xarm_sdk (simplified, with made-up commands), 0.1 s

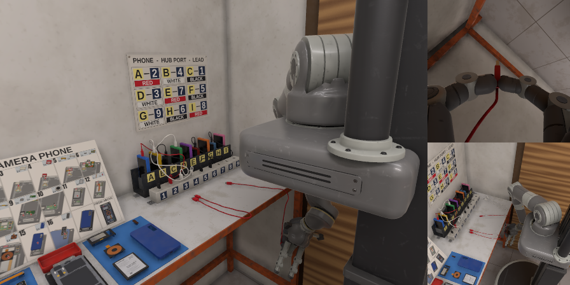R 331 -341 531, 61 -7 -79, -47 77 -43, 1, tips 0 -15 158, 30 126 155, 0 9 160, -30 124 157. Base. Camera -153 535 1267, 68 -68 -27, -72 -70 -4
arm.set_servo_cartesian([331.5, -340.7, 530.6, -151.7, 25.8, -135.5])
arm.set_gripper_position(5)
arm.move_thumb(0.0, -14.8, 157.5)
arm.move_index(30.3, 126.1, 155.4)
arm.move_middle(0.0, 9.3, 159.9)
arm.move_ring(-30.3, 124.3, 157.4)
base.move(0.0, 0.0, 0.0)

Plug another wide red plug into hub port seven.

arm.set_servo_cartesian([330.1, -340.4, 539.0, -151.7, 25.8, -135.5])
arm.set_gripper_position(0)
arm.move_thumb(0.0, -1.7, 149.6)
arm.move_index(30.3, 126.1, 155.5)
arm.move_middle(0.0, -12.1, 145.8)
arm.move_ring(-30.3, 126.4, 155.2)
